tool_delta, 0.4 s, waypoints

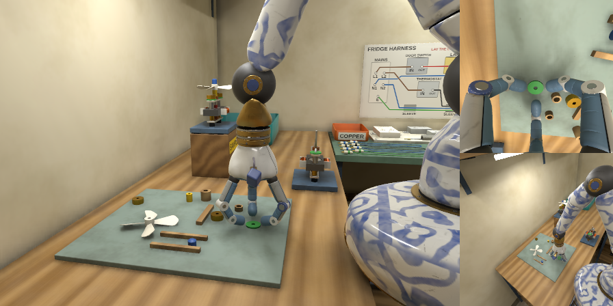R 38 271 575, -1 100 1, -84 -1 54, 34, tips 0 -26 133, 22 12 133, -22 12 132. Base. Camera 290, 0 24 97, 100 1 0

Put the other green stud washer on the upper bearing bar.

R499499514500500500499i500500500m500500500
